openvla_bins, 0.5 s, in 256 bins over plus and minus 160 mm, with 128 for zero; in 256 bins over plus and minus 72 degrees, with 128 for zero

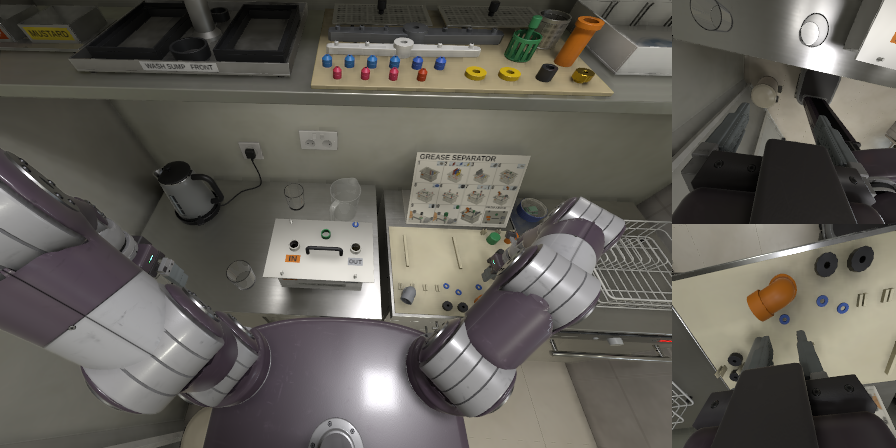R 523 178 875, 0 56 83, -100 -4 2, 36. L -391 122 575, 0 55 83, 100 2 -2, 94. Base. Camera 904, 0 -56 -83

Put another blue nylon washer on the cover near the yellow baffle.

127 138 145 129 137 142 98 128 128 128 128 128 128 255 128 128 128
